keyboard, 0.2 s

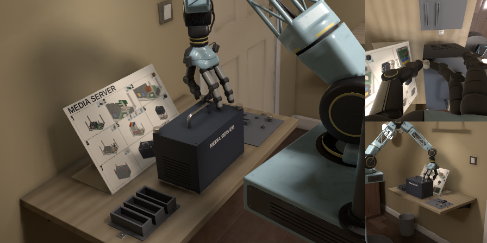R 20 597 1340, 0 100 0, 75 0 -66, 14, tips 0 -19 175, 30 95 176, 0 18 177, -30 94 176. Base. Camera 796, -4 46 89, 100 8 0

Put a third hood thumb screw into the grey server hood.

> r2 e2 x14
